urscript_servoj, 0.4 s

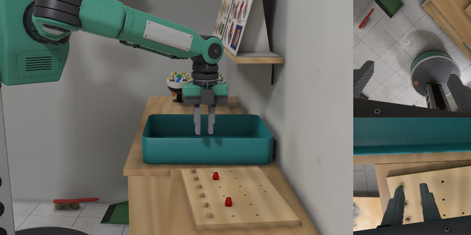R joints 68 110 -84 109 -87 73 -65, 319 -659 120, 0 1 -100, 90 -44 0, 23. L joints 143 53 -125 94 120 -98 33, 552 371 437, 0 0 -100, 0 -100 0, 110. Torso joints 610. Base. Camera -349 -1545 431, 53 81 -24, 84 -55 0
servoj([1.1789, 1.9185, -1.4715, 1.8981, -1.5253, 1.2674, -1.1381]) # right
rq_move(201) # right
servoj([2.4873, 0.9204, -2.1819, 1.6331, 2.0890, -1.7082, 0.5821]) # left
rq_move(0) # left
set_torso([0.610])
set_base([0.000, 0.000, 0.0000])

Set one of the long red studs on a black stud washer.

servoj([1.1413, 1.8993, -1.5679, 1.6741, -1.4691, 1.1492, -1.3840]) # right
servoj([2.4880, 0.9191, -2.1813, 1.6308, 2.0898, -1.7101, 0.5813]) # left
set_torso([0.609])
set_base([0.000, 0.000, -0.0002])
